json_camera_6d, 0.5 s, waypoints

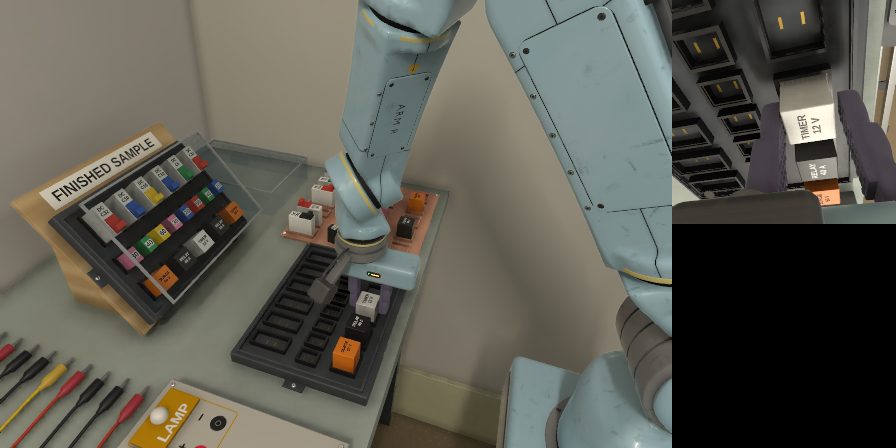R 33 106 641, 0 82 57, 94 20 -29, 32. Base. Camera 1351, 1 -82 -57
{"arm": {"position": [0.033, 0.106, 0.641], "rotation": [0.349, -0.533, 0.771, 0.937, 0.201, -0.285], "gripper": 0.032}, "base": [0.000, 0.000, 0.000]}

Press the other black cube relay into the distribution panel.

{"arm": {"position": [0.033, 0.083, 0.630], "rotation": [0.324, -0.538, 0.778, 0.946, 0.186, -0.264], "gripper": 0.032}, "base": [0.000, 0.000, 0.000]}
